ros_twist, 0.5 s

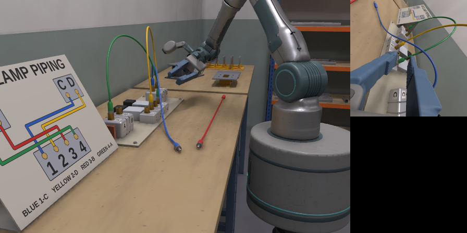R 506 -119 144, 35 89 -30, 79 -11 60, 27. Base. Camera 21 1154 374, 33 -90 -28, -94 -35 0

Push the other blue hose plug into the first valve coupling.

twist: {linear: {x: -0.100, y: 0.172, z: 0.006}, angular: {x: -0.73, y: -0.73, z: 0.90}}
gripper: {position: 0.027}
cmd_vel: {linear: {x: 0.000, y: 0.000}, angular: {z: 0.000}}
